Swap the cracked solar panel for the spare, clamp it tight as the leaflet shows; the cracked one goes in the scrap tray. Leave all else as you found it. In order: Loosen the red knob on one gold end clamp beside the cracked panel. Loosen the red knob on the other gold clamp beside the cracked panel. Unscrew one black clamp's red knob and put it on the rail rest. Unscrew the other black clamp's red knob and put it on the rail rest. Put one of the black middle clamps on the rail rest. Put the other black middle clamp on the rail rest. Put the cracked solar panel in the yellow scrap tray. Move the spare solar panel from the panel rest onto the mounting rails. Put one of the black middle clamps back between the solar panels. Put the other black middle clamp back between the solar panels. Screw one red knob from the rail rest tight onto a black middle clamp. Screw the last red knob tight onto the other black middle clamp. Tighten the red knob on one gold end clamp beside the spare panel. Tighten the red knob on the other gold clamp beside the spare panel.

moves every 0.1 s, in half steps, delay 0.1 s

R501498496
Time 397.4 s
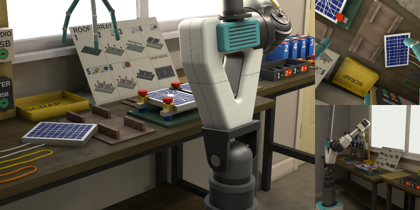C516 R450565653500600500426500433175t500404700i583548700m417548700e537489676

B495501500
B483503500
B467506500
B453508500
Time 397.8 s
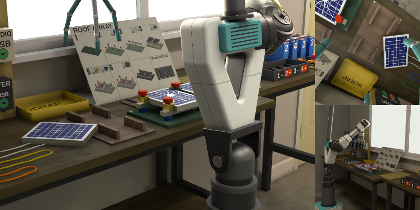C516 R452566651500600499426500433175t500404700i583548700m417548700e538489674

B447509500
B448509500
B457507500
B470504500
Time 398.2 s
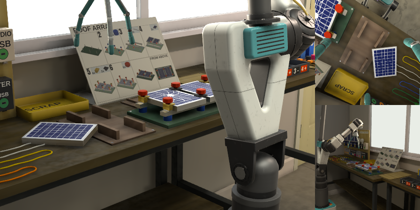C516 R464565631500600500426500433175t500404700i583548700m417548700e549489657

hold
hold
hold
hold
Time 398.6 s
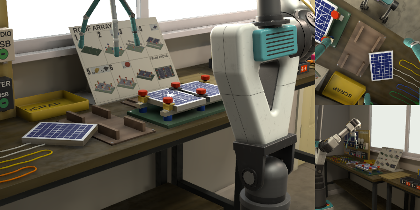C516 R467565628500600500426500433175t500404700i583548700m417548700e554489651

hold
hold
hold
hold
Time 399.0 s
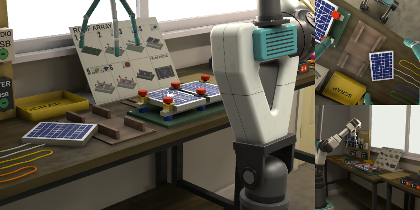C516 R467565628500600500426500433175t500404700i583548700m417548700e553489651

hold
R508504499500502500500t500503500i497499500m503499500
R516510504t500509500i492496500m508496500
R523516510500504500500t500512500i490494500m510494500
R528518512500506500500t500511500i491494500m509494500
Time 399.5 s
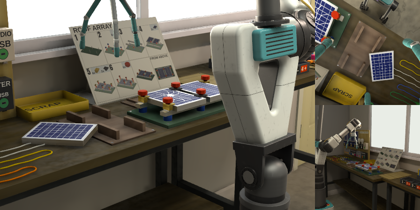C516 R468566628500600500425500433166t500410700i577545700m423545700e555490652

R530520513500506500500t500511500i491494500m509494500
R530520513500506500500t500511500i491495500m509495500
R530520513500506500500t500511500i490495500m510495500
R530520513500506500500t500511500i490495500m510495500
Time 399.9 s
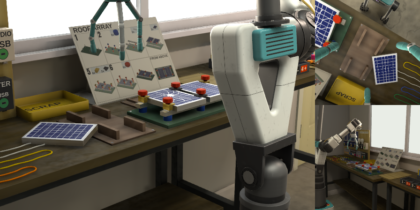C516 R472569630500600500423500436141t500424700i567538700m433538700e558490654

R532522513500506500500t500511500i490494500m510494500
R532522513502506500500t500511500i491494500m509494500
R530522513502506500500t500511500i490494500m510494500
R531520511500506498500t500511500i490494500m510494500
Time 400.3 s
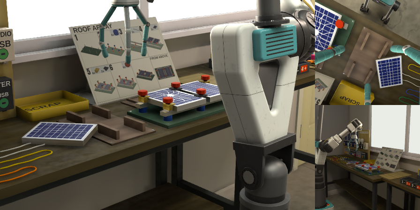C516 R477573633500600500421499438112t500438700i554531700m446531700e563491657

R531520511500506498500t500511500i490494500m510494500
R530520513500506500500t500512500i490494500m510494500
R530522513500506500500t500512500i490494500m510494500
R530520513500506500500t500512500i490494500m510494500
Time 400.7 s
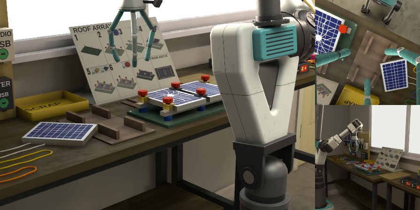C516 R483577636500600500419500441079t500455700i540523700m460523700e569492660

R531520511500506500500t500512500i489494500m511494500
R531520511500506500500t500512500i489494500m511494500
R530520513500506500500t500506500i495497500m505497500
R532522513500506500500t500504500i495497500m505497500
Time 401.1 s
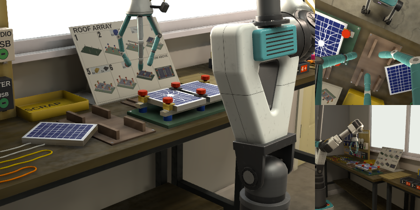C516 R487580638500600500417500444053t500469700i529517700m471517700e572493662

R530522513500506500500t500505499i494497499m506497499
R530522513500506500500t500512497i486492496m514492496
R530520513500506498500t500499500i499500500m501500500
R530520513500506498500t500496501
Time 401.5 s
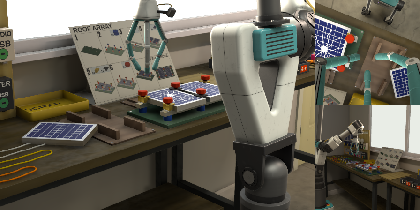C516 R492584640499600500415499447034t500477699i520512699m480512699e577494664

R530520513502506498500
R531522511502506500500
R531520511500506500500
R533520511500506500500e533508509
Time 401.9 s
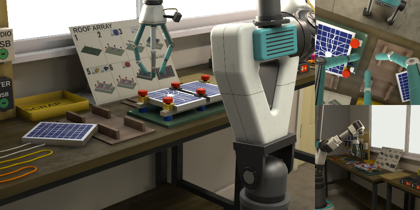C516 R497588643500600500414500449041t500473700i523514700m477514700e581496666

R532520513500506500500
R530520513500506500500
R530520513500506500500
R530520513500506500500
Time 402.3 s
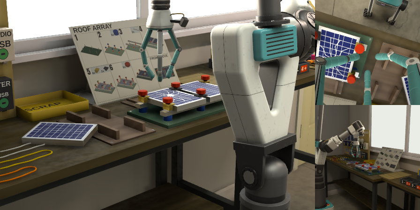C516 R503592646500600500412500453041t500473700i523514700m477514700e587497668

R528520512500506500500
R525516510
R517510505
hold
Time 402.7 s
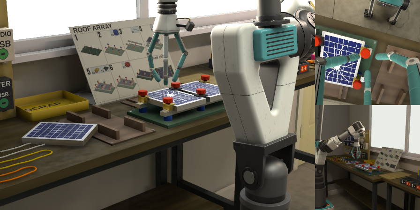C516 R508595648500600500410499455041t500473700i523514700m477514700e592499669

R502500498
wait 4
R499496496
hold
hold
R499534496
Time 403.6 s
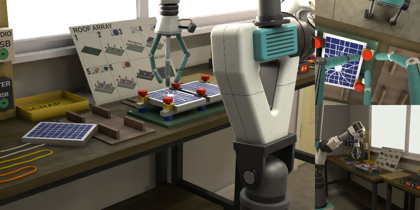C516 R508596648500600500410500456041t500473700i523514700m477514700e592499669

R496568497
R496586497
R496574497502498500500
R501548496
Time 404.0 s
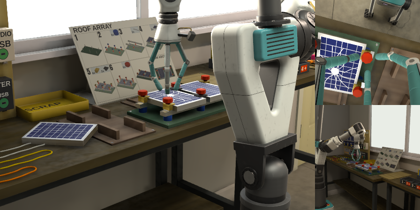C516 R508605648500600500410500456041t500473700i523514700m477514700e588503671

R503524496502496500500
R501510496
hold
hold
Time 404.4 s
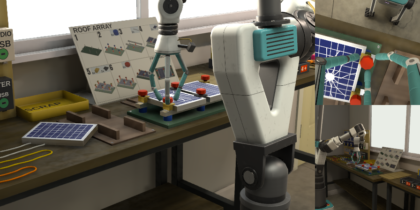C516 R508610648500600500411500454041t500473700i523514700m477514700e587505672

Rt500503500i497498500m503498500
Rt500505500i496497500m504497500
Rt500505500i496497500m504497500
Rt500505500i496497500m505497500
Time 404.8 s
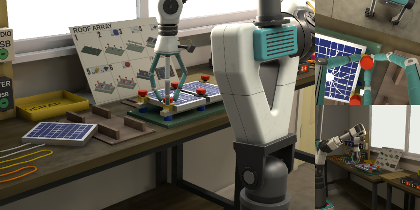C516 R508610648500600500411500454032t500477700i520511700m480511700e587505672

Rt500505500i495497500m505497500
Rt500501500m501500500
Rt500502499i498499499m502499499
Rt500512496i487493495m514492495
Rt500521493i476487490m526485490
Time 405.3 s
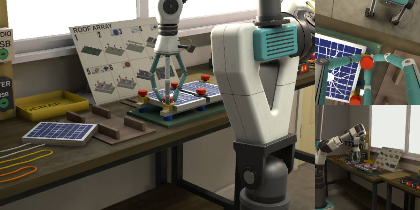C516 R508610648500600500411500454029t500479700i517510700m482511700e587505672

hold
Rm523485490
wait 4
R498494498
hold
hold
R498492498500478500500t500520493i477486490m524484489
R498492498500450500500t500523492i473485488m527483487e505508505
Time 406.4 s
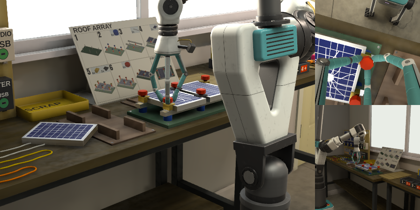C516 R508610648500600500411500454025t500480699i516509699m484510699e587505672

R498492498500412500500t500525490i470483486m531481485
R498492498502382500500t500526490i469482485m533481484
R499492496502362500500
R499492496502354500500
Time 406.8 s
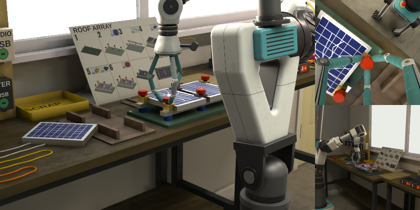C516 R508611648500600500451500413024t500481699i515508699m484509699e588509674

R497492495500352500500e508532515
R497492495500352500500e506530513
R497492495500350500500e506530513
R497492495502350500500e508530513
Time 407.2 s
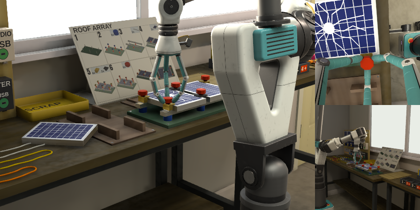C516 R508610648500600500520500402024t500481699i516508699m484509699e588512676

R497492493500350500500e508530513
R497492493500350500500e504528511
R497492493500350500500e508528511
R497492493500350502500i467483485e509526509
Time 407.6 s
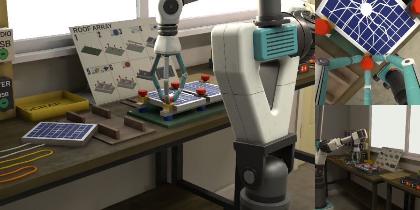C516 R508610649501600500590499457024t500481699i516508699m484510699e588518678

R499492492500350502500e513526510
R499492492500350500500e509524509
R499492492500350500500e509526509
R499492492500350500500e507528509
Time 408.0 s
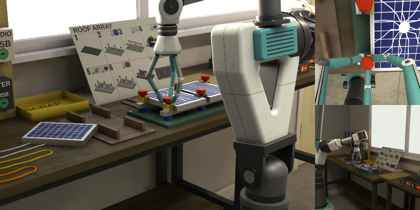C516 R508610649500600500596500528024t500482698i516509699m484510699e589520679

R501492492500350500500e509524507
R501492492498350500500e509522507
R501492492498350500500e509522507
R501492492498350500500e507524507
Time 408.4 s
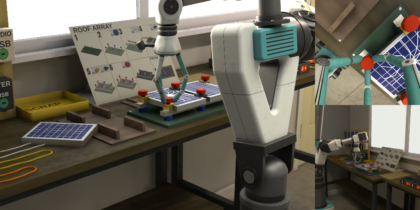C516 R508610649500600501545499589024t500482698i515509699m483510699e589524680

R501492494500350500500e507526507
R501492494500350500500e507520505
R501492494500350500500e507520505
R501492494500350500500e509520505
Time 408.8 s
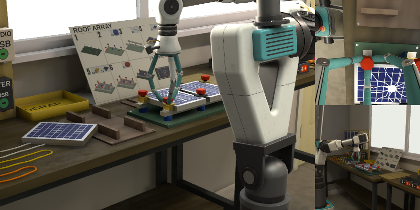C516 R507610648500600501464499593024t500482698i515509699m483509699e589527681

R503492494500350500500e507522505
R501492496500354498500t500518494i476486490m526485489e505518505
R501492496500374498500t500506498i492495497m509495497e502512502
R501492496500400498500t500499500i501500500m500501500
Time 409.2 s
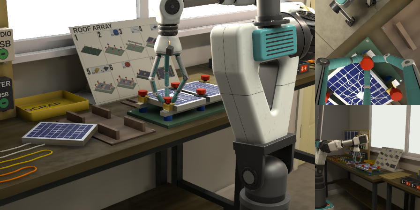C516 R508610648499600501407499538024t500481699i515509699m482509700e589530682

R500492498500436498500t500499500i501500500m499501500
Rt500499500i502500500m500501500
Rt500499500i502500500m500501500
Rt500497499i503501499m498502499
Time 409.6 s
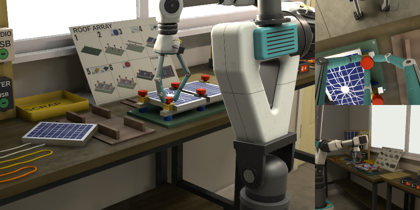C516 R508609648500600501400500502031t500478699i517511699m480511700e589531682

R501498496500500500500
Ri501501500
R501492496500514500500t500500501i502501501
R500478498500536500500t500500501i502501501
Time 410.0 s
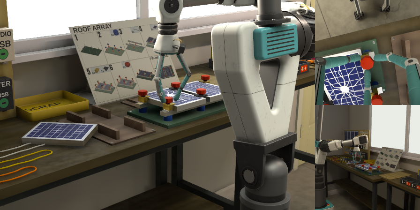C516 R508609648500600500400500503036t500476698i520512699m478512699e589531682

R500466498500568500500t500499501
R500456498500600500500e507474495
R498456498500624500500t500497500i503501500m498501500e509468493
R496462499500636500500e507464491
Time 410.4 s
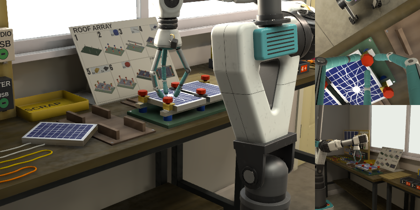C516 R508605648500600500408500540037t500475699i521513699m478512699e590529682

R494468501500640500500
R493478503500642500500
R491486509500642500500
R486494512500642500500e497482493
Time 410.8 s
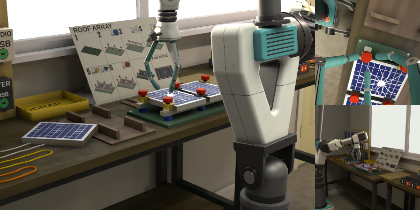C516 R507600649500600500462500593042t500473699i524514700m476513699e590523680

R483496516502642500500e495480493
R479496519502642500500e495478493
R476498523502642500500e491484495
R473498528500644500500e491484495
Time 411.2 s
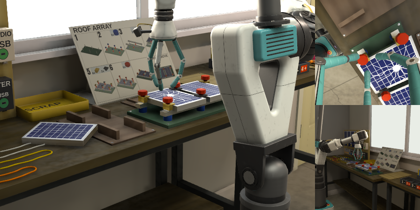C516 R504600652500600500539500592042t500473699i524514700m476513699e588520679

R471498530500642500500e485480492
R469498532500642500500
R467496533502642500500
R467496533502642500500
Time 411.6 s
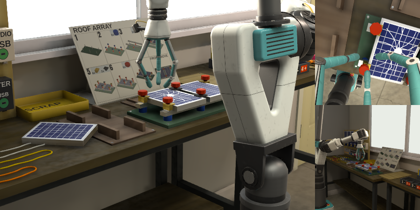C516 R500600657500600500593500537042t500473699i524514700m476513699e586516677

R466498535502642500500e479482491
R467498533502642500500
R469498532502642500500
R471496530502642500500
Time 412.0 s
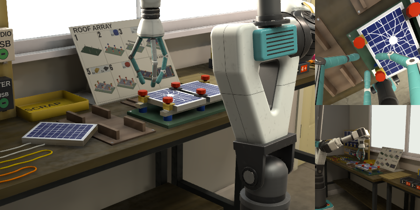C516 R494600663500600500591500459042t500473699i524514700m476513699e582513676

R474498526500642500500e479482489
R478498523500642500500e482478487
R481498517502642500500e482480487
R484500514502644500500e488496496
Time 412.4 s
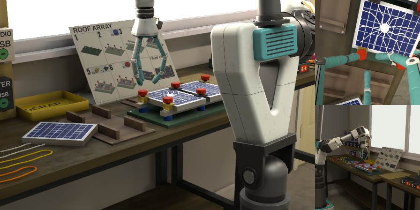C516 R490600668500600500535499406042t500473699i524514700m476513699e578510674

R486508510502642500500e488506500
R489514508500642502500e491522509
R493524505500642500500e493522509
R498532502500642500500e493514505
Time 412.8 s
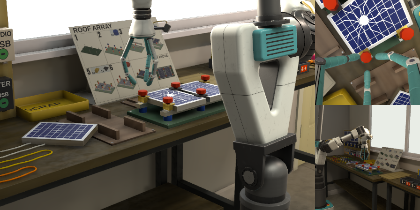C516 R488602670500600500449500414042t500473699i524514700m476513699e575511674

R500540500500630500500
R500544498500608500500
R500536498502574500500t500504500i496498500m504498500
R501522496500542500500
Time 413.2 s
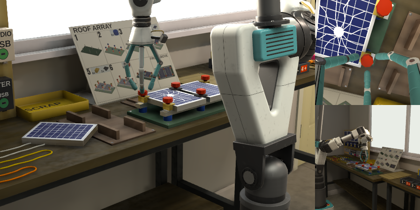C516 R488609671500600500408500461041t500473699i523513699m477513699e573511673

Rt500504500i496498500m504498500
R499500496t500504500i496497500m504498500
Rt500504500i496497500m504498500
Rt500504500i496498500m504498500
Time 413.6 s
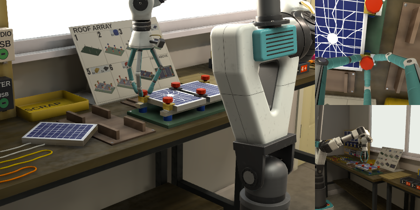C516 R488610670500600500405500469030t500478699i518510699m481511699e573511673

Rt500499500i495498500m499501500
Rt500505499i493496498m507496498
Rt500515495i481489492m520489492
Rt500520493i478487490m524486490
Rt500518494
Rm522486491
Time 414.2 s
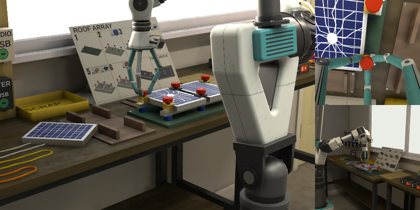C516 R488611670500600500405500468025t500481699i515509699m483510699e573511673

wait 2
R500494498502476500500
R500494498502450500500
R500494498502412500500
R500496498500386500500
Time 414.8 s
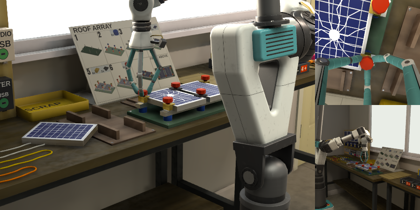C516 R488611670500600500411500454025t500481699i515509699m483510699e573512674

R498494498500366500500t500518494i478485490m523486491e502528512
R498494498500358500500t500520493i477484489m525485489
R498494498500356500500t500522492i474482487m527483488
R498494498502354500500t500525491i470481485m530481486
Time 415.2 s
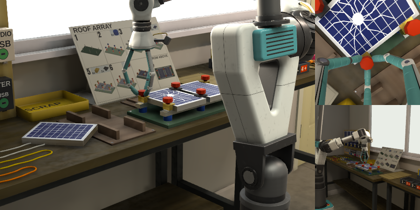C516 R488611670500600500473500404024t500481699i515508699m484510699e574517676

R499494496502354500500e506526511
R499494496502354500500m529481486
R499494496500354500500m529480486
R497494495500354500500e503522509
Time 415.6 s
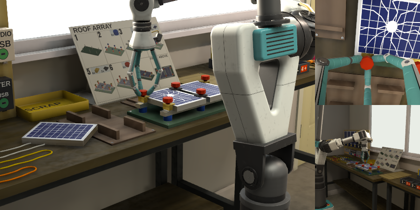C516 R488611671500600500551500414024t500481699i515509699m484510699e575521678

R497494495500354500500
R497494495500354502500
R497494493500354500500
R497494493500354502500e505520507
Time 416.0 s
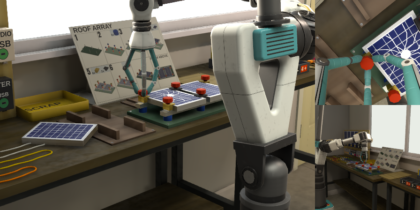C516 R488611671500600500595500468024t500481698i515509699m484510699e575523679

R497494493500354500500
R499494492500354500500
R499494492500354500500
R499494492500354500500e507516505
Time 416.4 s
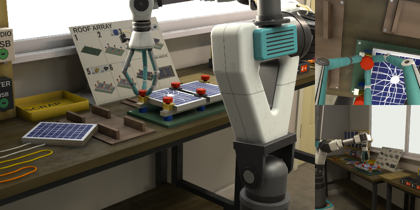C516 R488610671500600500589499546024t500481698i515509699m484510699e575526679

R499494492498354500500
R499494492498354500500i471479485m528479486
R501494492498354500500
R501494492500354500500e503516505
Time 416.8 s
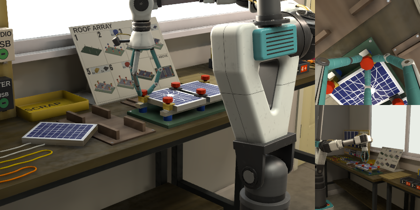C516 R487610671500600500528500596024t500481698i515509699m484510699e575529680

R501494492500354500500e501516504
R501494492500354500500e501516504
R501494492498354500500e499518504
R503494494500356500500t500518494i478484490m522484491e504512503
